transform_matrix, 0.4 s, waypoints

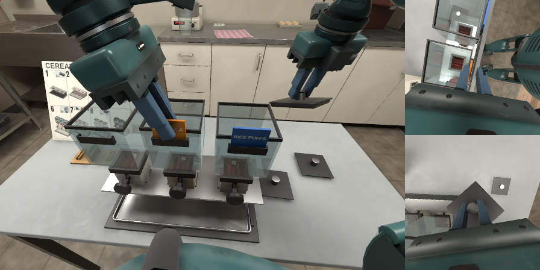R 422 -300 296, 16 -1 -99, 0 -100 0, 23. L 316 0 324, -8 -33 -94, -97 25 0, 17. Base. Camera 111 -15 485, 73 -13 -67, -18 -98 0
right matrix: 0.986 -0.005 0.165 0.422 -0.004 -1.000 -0.005 -0.300 0.165 0.005 -0.986 0.296; gripper: 0.023
left matrix: -0.240 -0.967 -0.084 0.316 -0.908 0.254 -0.334 0.000 0.344 -0.003 -0.939 0.324; gripper: 0.017
base: 0.000 0.000 0.000

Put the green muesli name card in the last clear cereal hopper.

right matrix: 0.986 -0.005 0.164 0.423 -0.004 -1.000 -0.005 -0.300 0.164 0.005 -0.986 0.297; gripper: 0.017
left matrix: -0.222 -0.972 -0.082 0.319 -0.916 0.236 -0.324 0.005 0.334 0.003 -0.942 0.344; gripper: 0.018
